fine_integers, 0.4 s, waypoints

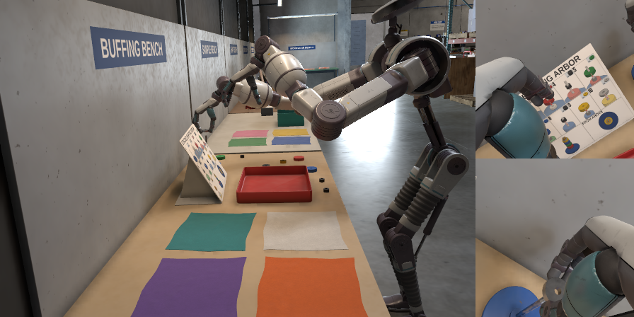R 1005 -152 205, -1 -1 -100, 100 1 -1, 31, tips 21 32 153, 30 82 154, 6 83 154. L 776 151 375, 0 0 -100, -100 0 0, 119, tips 22 14 152, 30 -130 154, 6 -130 154. Base. Camera 615 2005 586, 10 -96 -24, -99 -9 -5
100539,-15234,20474,22079,22289,-198,3059,2134,3164,15321,2979,8184,15445,581,8341,15427,77642,15072,37541,-22213,22198,26,11900,2155,1358,15193,2990,-12960,15359,581,-13013,15447,0,0,0

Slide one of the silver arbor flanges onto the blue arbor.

100612,-15343,18790,22082,22289,-201,1605,2231,4606,15006,2935,7234,15182,617,7950,15347,77631,15062,37562,-22212,22197,26,11900,2155,1357,15193,2990,-12960,15359,581,-13013,15447,-8,-11,-2
